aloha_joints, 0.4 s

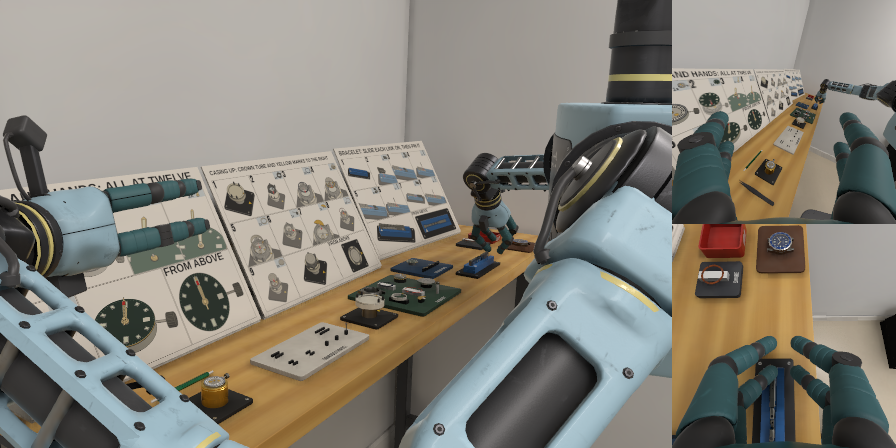R joints 114 112 -117 77 -132 75 -9, 208 -804 54, -16 -54 -82, -96 28 0, 13, tips 19 -15 131, 19 15 131, -19 15 131, -19 -15 131. L joints 34 41 -6 90 -55 83 -137, 506 192 280, 10 -99 -7, -97 -11 22, 112, tips 19 66 131, 19 -66 131, -19 -66 131, -19 66 131. Torso joints 712. Base. Camera 152 664 397, 29 -93 -21, -95 -30 1
[0.588, 0.719, -0.098, 1.567, -0.961, 1.451, -2.390, 1.00, 0.019, 0.066, 0.131, 0.019, -0.066, 0.131, -0.019, -0.066, 0.131, -0.019, 0.066, 0.131, 1.990, 1.961, -2.048, 1.352, -2.302, 1.314, -0.160, 0.12, 0.019, -0.015, 0.131, 0.019, 0.015, 0.131, -0.019, 0.015, 0.131, -0.019, -0.015, 0.131, 0.712, 0.000, 0.000, 0.000]

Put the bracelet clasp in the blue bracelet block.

[0.588, 0.719, -0.098, 1.567, -0.961, 1.451, -2.390, 1.00, 0.019, 0.066, 0.131, 0.019, -0.066, 0.131, -0.019, -0.066, 0.131, -0.019, 0.066, 0.131, 1.979, 1.973, -2.040, 1.398, -2.308, 1.335, -0.135, 0.12, 0.019, -0.014, 0.131, 0.019, 0.014, 0.131, -0.019, 0.014, 0.131, -0.019, -0.015, 0.131, 0.712, 0.000, 0.000, 0.000]
